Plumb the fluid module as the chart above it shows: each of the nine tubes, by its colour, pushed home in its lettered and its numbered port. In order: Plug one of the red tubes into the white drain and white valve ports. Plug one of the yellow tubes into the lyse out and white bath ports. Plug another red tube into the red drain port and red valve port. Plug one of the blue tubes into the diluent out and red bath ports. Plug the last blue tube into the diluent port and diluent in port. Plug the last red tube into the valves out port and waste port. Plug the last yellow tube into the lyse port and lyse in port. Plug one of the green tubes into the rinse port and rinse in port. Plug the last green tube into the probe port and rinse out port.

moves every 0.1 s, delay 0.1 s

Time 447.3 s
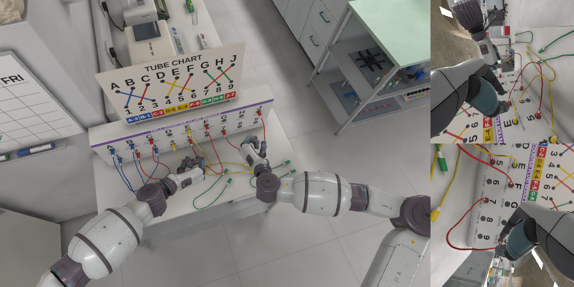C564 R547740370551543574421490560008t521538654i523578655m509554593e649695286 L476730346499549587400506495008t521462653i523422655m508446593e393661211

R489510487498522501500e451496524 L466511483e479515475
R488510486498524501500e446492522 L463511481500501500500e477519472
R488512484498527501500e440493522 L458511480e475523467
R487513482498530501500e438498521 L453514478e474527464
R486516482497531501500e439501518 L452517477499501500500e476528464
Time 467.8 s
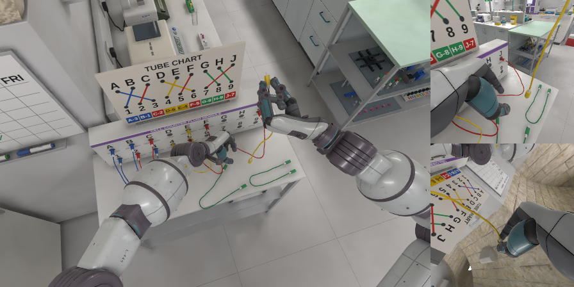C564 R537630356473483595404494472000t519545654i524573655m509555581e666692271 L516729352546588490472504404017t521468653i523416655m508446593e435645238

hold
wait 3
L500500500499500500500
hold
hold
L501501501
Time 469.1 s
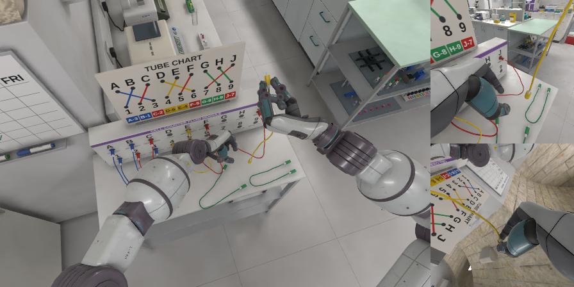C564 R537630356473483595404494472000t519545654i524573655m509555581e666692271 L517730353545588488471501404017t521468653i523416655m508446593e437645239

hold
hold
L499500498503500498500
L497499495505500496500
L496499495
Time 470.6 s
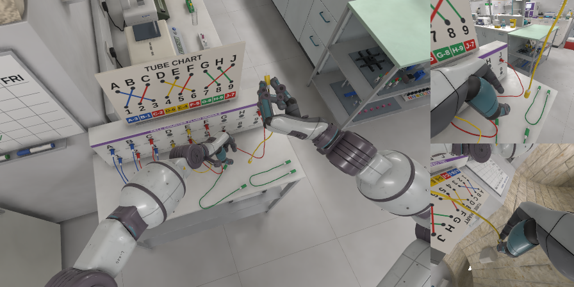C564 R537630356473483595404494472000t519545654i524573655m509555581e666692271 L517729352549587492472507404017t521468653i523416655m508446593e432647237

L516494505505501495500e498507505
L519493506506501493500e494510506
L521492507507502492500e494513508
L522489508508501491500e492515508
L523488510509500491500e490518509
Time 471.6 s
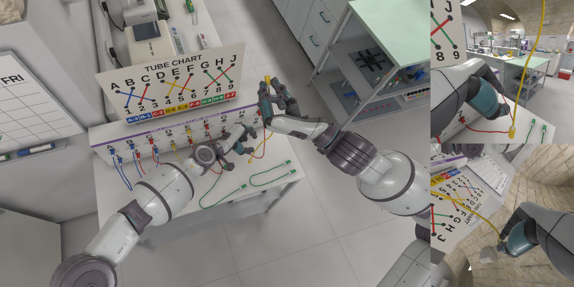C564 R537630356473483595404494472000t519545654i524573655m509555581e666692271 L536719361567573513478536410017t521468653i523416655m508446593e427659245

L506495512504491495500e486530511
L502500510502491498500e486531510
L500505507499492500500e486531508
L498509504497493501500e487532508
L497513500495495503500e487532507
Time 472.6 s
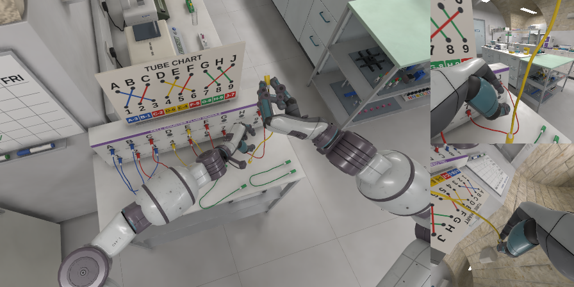C564 R537630356473483595404494472000t519545654i524573655m509555581e666692271 L535725365561577520495529404017t521468653i523416655m508446593e415686252

L488507487490504510500e498504500
L489506485490506510500
L491503484491507509500
L493501484492507507500
L494500485493507506500
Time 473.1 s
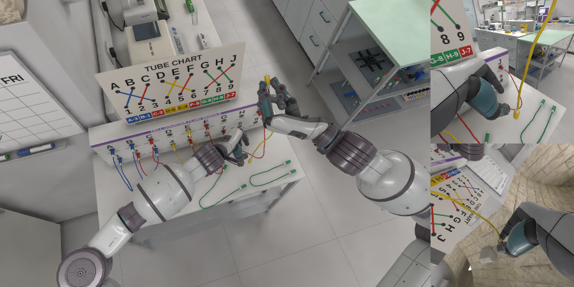C564 R537630356473483595404494472000t519545654i524573655m509555581e666692271 L529729356547588500483509402017t521468653i523416655m508446593e414688252

L495500486494506505500
L496499489495505503500e501497500
L498499492496504502500
L499500496
hold
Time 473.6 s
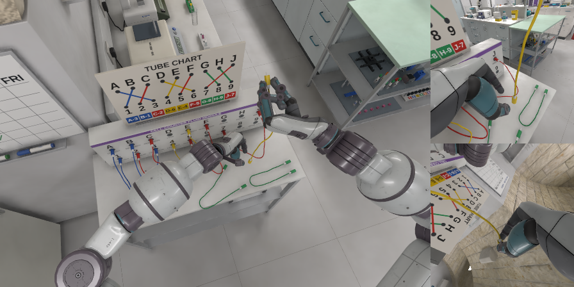C564 R537629356473483595404494472000t519545654i524573655m509555581e666692271 L526729350541591489474500403017t521468653i523416655m508446593e414687251

L500500500
hold
hold
hold
L503502499498500500500
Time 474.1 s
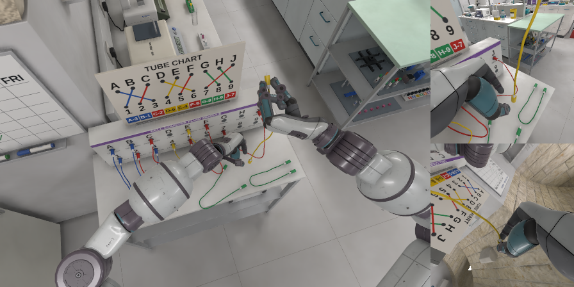C564 R537630356473483595404494472000t519545654i524573655m509555581e666692271 L526729350540591488474499404017t521468653i523416655m508446593e414688251

L506503499496500501500
L506503499
hold
hold
hold
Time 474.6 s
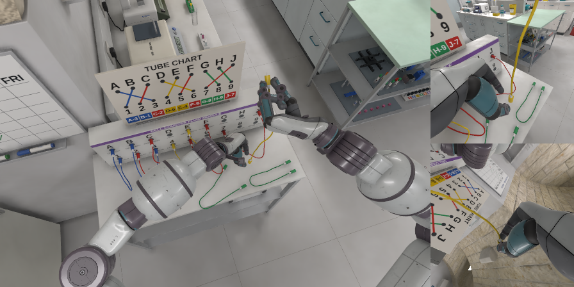C564 R537630356473483595404494472000t519545654i524573655m509555581e666692271 L528730349539591485474495404017t521468653i523416655m508446593e416687253

hold
hold
L509501497t500495500i500505500
L517502494500500499500t500494500i501506500
L515502495t500494500i501506500
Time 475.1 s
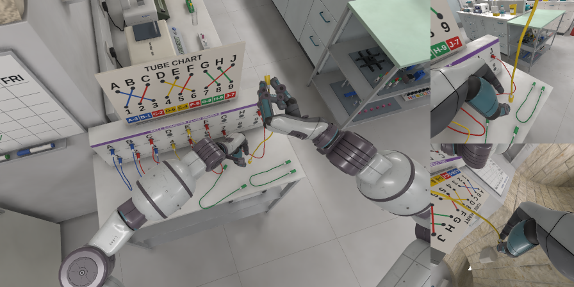C564 R537630356473483595404494472000t519545654i524573655m509555581e666692271 L530730348540590485474495404013t521466653i523418655m508446593e417687253

L506501498t500495500i501506500
Lt500495500i501506500
Lt500495500i501506500
Lt500495500i501506500
Lt500499499i500502499
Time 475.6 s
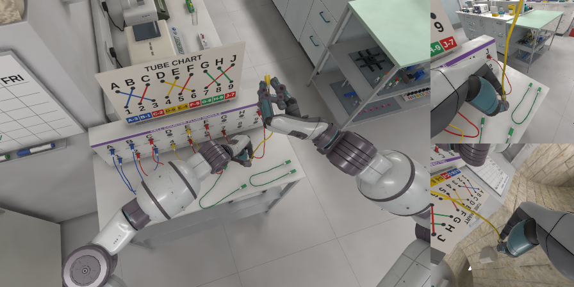C564 R537630356473483595404494472000t519545654i524573655m509555581e666692271 L533730347540590485474496404002t521459654i524427656m508446593e417687254

Lt500495498i500506498m500500498
Lt501491497i501509497m500501496
Lt501489497i502510497
Lm500500496
R501501500499501500500 L499498500501500501500t501488497i502512496m500500496
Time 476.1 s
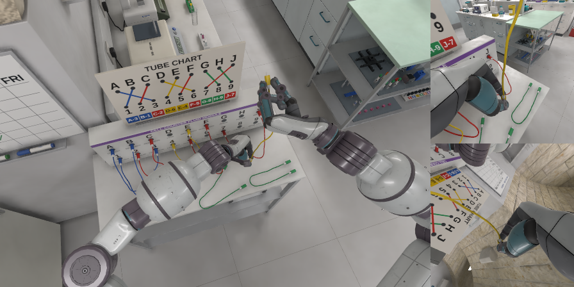C564 R537630356473483595404494472000t519545654i524573655m509555581e666692271 L533730347540590485474496404000t521458653i524428655m508447590e417687254

R505508501493502501500 L492489498505502505500m500500496e498486493
R510517501486503503500t500508498i501492498 L483477495511504510500t502487496i502513495m500500496e494475485
R515525501480504504500 L475464492516506516500m500500496e491467478
R517529501476505505500 L470458490519506519500e489464473
R517532503473506505500t502509497e504508499 L469456490521507520500m500500496e487472474
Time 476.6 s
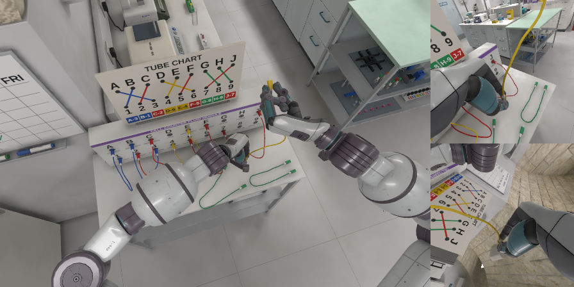C564 R541637356477498597404486477000t518545654i524573656m509555581e668693270 L526723346528596496469505405000t521457653i525428655m508446584e415679249

R517534504472506505500t503510497i502491497m500500499e501510502 L469458490521507521500e484486478
R513536505472506505500t503512497i502489497e501507502 L472459492521508521500e484499485
R511535505472506505500t502513496i502488496m500501498e500501500 L475458494521507521500m500498499e486503489
R507534503472506505500t503514496i502487496 L478458494520507521500e488501489
R505534501471506505500t503515495i502485495 L481458494520507521500e490502491
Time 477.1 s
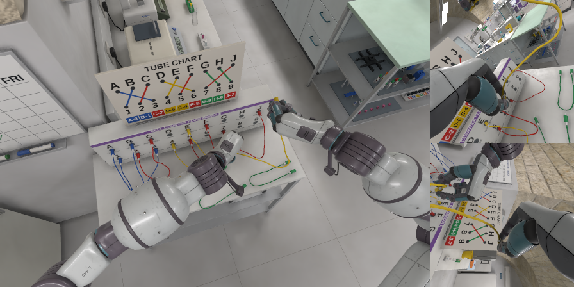C564 R549658358485546588405469499000t518545653i524572656m509556579e669696270 L509699343492593535450526417000t521457653i525428655m508445579e406672237

R500535500471506506500i502486495 L485457496521507521500e492500492
R497538501471506506500 L488459498521507520500e493503495
R492539500471506505500t504512496i502488496 L491458500520507520500e495503497
R490539499471506505500t504508498i501492498 L494459501520507520500e497498495
R485539497471506505500i501493498 L498460502520507520500e499496496
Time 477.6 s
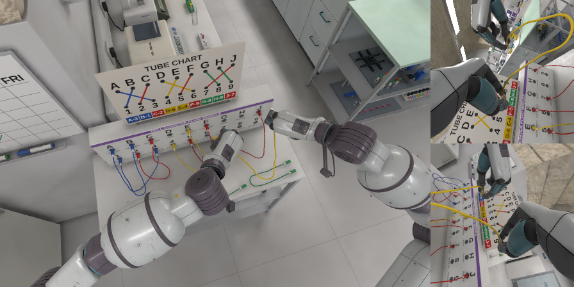C564 R548676356485578560409465523000t517546653i525572655m509556579e666696272 L501678343470571564432532434000t521457653i525428655m508444579e403673235

R483539497471506506500t503508498m500499501 L501460503520507520500e500502501
R479539496471506506500t503508498 L504459505520507519500e502501503
R476541496470506505500 L507460507520507519500
R472542494471506505500i500493498m500500501 L511460508520507519500
R469542493471506506500 L514461508519507518500e507500507
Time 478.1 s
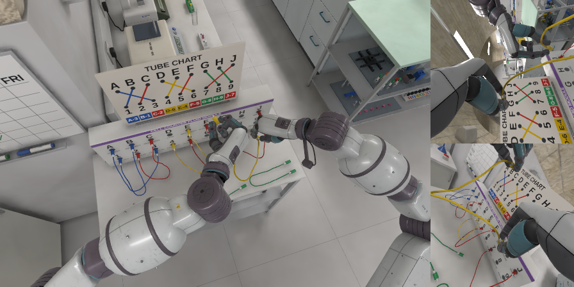C564 R539697353480597516416475548000t518545653i525573656m509555580e659698279 L502655346462532587415525453000t521457653i525428655m508444579e403672234

R466542492471506506500t504509498i501492498 L516460510519506518500e509506513
R466542492472506506500 L517462511518506518500e510502511
R469538492476505505500t503508498i501493498 L516466511517506516500e509496506
R475531493480504504500t502509497i501491497m500500499 L513472508514505512500e506494502
R485516495488503503500t502508498i501492498 L508483503508503507500i501513496m500500499e503497501
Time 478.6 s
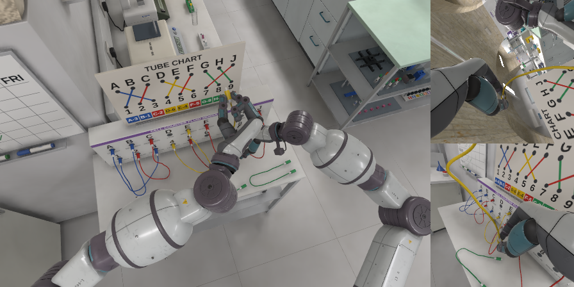C564 R522718347469591471424495564000t519545653i524573656m509555580e649705288 L510634351468491594406509469000t521457653i525428655m508444579e408671238

Rm499500500 Le501500501
Rt502509498i501492498m500500501
Rt502508498 L500500500
hold
hold
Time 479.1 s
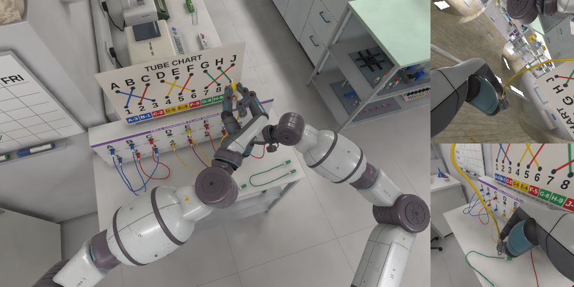C564 R518721345466586463425500567000t519545654i524573656m509555580e647707290 L512629352471483594404505471000t521457653i524428655m509444578e409670239

R499501500
L500500501
hold
hold
hold
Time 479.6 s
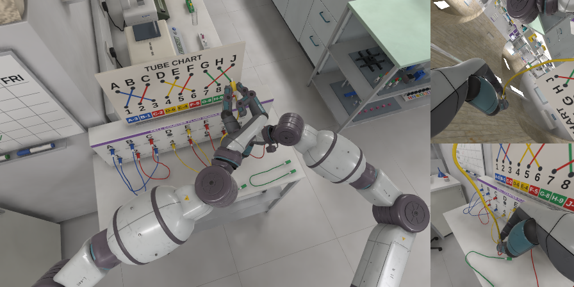C564 R517722346466586463425500567000t519545654i524573656m509555581e647707290 L512629352471483594404505471000t521457653i524428655m509444578e409670239

Rt501504499i501496499
Rt499500500i500499500
Rt500499500i500501500
hold
Rt501499500i500501500
Rt501498500i500502500m500500502
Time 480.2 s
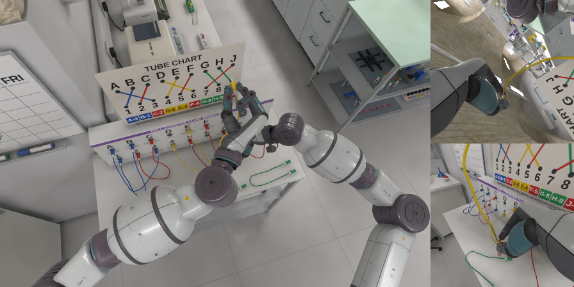C564 R517722345466586463425499567001t519544654i524574656m509555581e647707290 L512629352471483594404505471000t521457653i524428655m509444578e409670239

Rt501495499i499504499m500499506
Rt501493500i499506499m500500505
Rt502491500i499508499m500501505
Rt501492500i499507500m499501504
hold
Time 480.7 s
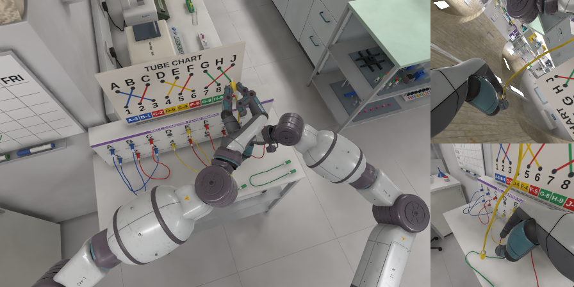C564 R517722345466586463425500567015t521534653i523582655m509556588e647707290 L512629352471483594404505471000t521457653i524428655m509444578e409670239

Rm500500503
Rm500500502
Rm500500502
Rm500499502
hold
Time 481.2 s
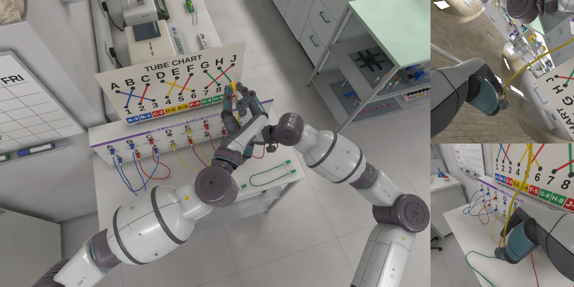C564 R517722345466586463425500567018t521532653i523584655m508555591e647707290 L512629352471483594404505471000t521457653i524428655m509444578e409670239

R503504503
R507510509
R510515514
R510515514e503503499
R507511510e503502498
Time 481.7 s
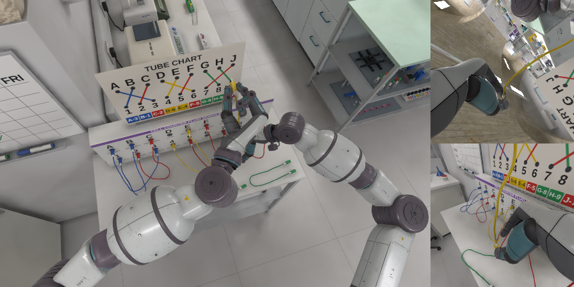C564 R520726349466586463425500566017t521532653i523584655m509555592e648709290 L512629352471483594404505471000t521457653i524428655m509444578e409670239

R504505504
hold
hold
hold
R500500501
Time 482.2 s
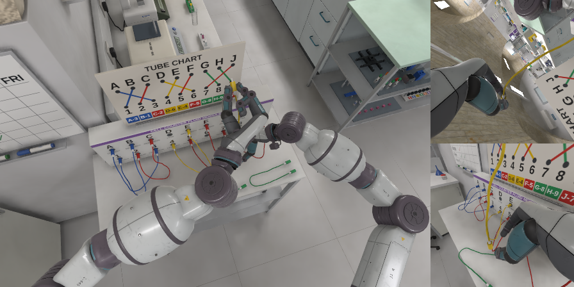C564 R522728351466586463425499567018t521532653i523584655m509555592e648709289 L512629352471483594404505471000t521457653i524428655m509444578e409670239

hold
hold
hold
hold
R502504494501500505500
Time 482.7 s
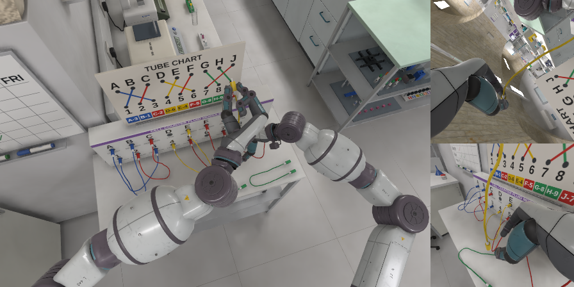C564 R522728351466586463425499567018t521532653i523584655m509555592e648709289 L512629352471483594404505471000t521457653i524428655m509444578e409670239

R505507488502500509500
R506507490502500508500
hold
hold
hold
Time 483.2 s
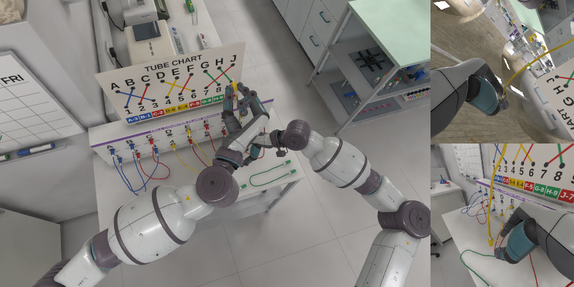C564 R523730348458584465426491566018t521532653i523584655m509555592e654714286 L512629352471483594404505472000t521457653i524428655m509444578e409670239

hold
hold
L501500500
R500500499500500499500
R497500498499500494500
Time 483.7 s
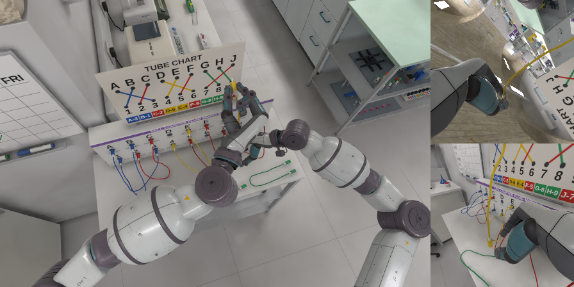C564 R523730348459584465426491566018t521532653i523584655m509555592e654714286 L512629352471483594404505471000t521457653i524428655m509444578e409670239

R495499496498500490500
R493498495498500488500
R495500496498500489500
R497500497499500493500
hold
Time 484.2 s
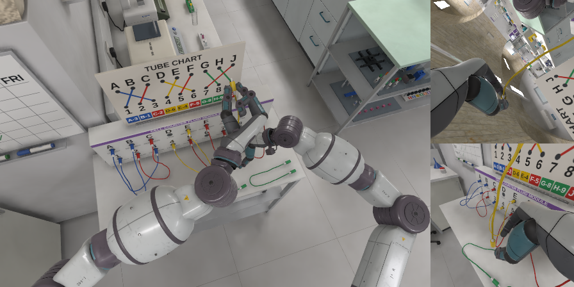C564 R521730346473588462426506566018t521532653i523584655m509555592e648708289 L511629352471483594404505471000t521457653i524428655m509444578e409670239

R500499500500500499500
hold
hold
Lt501489497i502514495
hold
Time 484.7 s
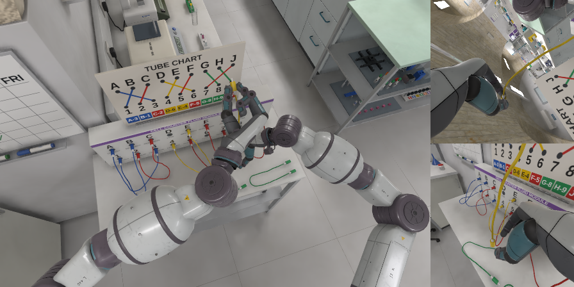C564 R521730346474589462426507566018t521532653i523584655m509555592e647707290 L512629352471483594404505471000t521457653i524428655m509444578e409670239

hold
R500500499
hold
hold
hold
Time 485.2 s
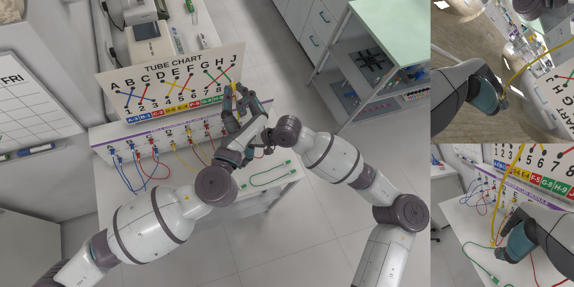C564 R521730346474589462426507566018t521532653i523584655m509555592e647707290 L512629352471483594404505471000t521457653i524429655m509444578e409670239

R496500490499500502500t500504500i500496500
R492501481499500504500t501505500i501494500e508500494
R494501483i501494500e507501496
R498499493t500504500i501494500e503500498
Rt500504500i501494500
